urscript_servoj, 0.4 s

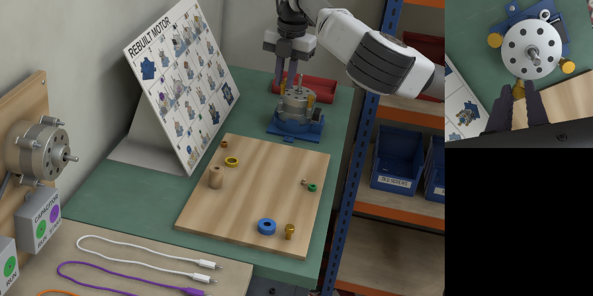R joints -43 109 83 110 69 91 -141, 676 -116 132, 0 0 -100, -95 30 0, 17. Torso joints 588. Camera 635 1193 737, 11 -84 -53, -98 -18 8
servoj([-0.7475, 1.9050, 1.4402, 1.9134, 1.2113, 1.5813, -2.4534])
rq_move(216)
set_torso([0.588])

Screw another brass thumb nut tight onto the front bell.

servoj([-0.7544, 1.8976, 1.4492, 1.9195, 1.2214, 1.5730, -2.4478])
rq_move(228)
